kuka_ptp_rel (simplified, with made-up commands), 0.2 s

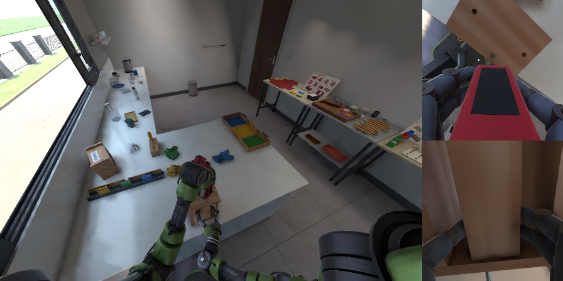R joints -62 -11 74 -92 -87 27, 434 -8 1002, 96 27 0, -27 96 0, 53, tips 0 -35 145, 12 35 146, -12 35 146. L joints -32 9 125 7 -95 172, 444 -22 1189, -2 1 -100, 73 -68 -2, 35, tips 0 27 144, 12 -26 146, -12 -25 146. Torso joints 827. Base. Head -6 43. Camera 115 -9 1837, 72 -7 -69, -10 -99 0

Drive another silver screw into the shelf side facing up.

R: PTP_REL {A1 -0.06, A2 0.00, A3 -0.04, A4 0.01, A5 -0.06, A6 0.04}
R: GRIP(38.2)
L: PTP_REL {A1 0.00, A2 0.63, A3 0.57, A4 0.01, A5 -1.18, A6 0.15}
L: GRIP(20.3)
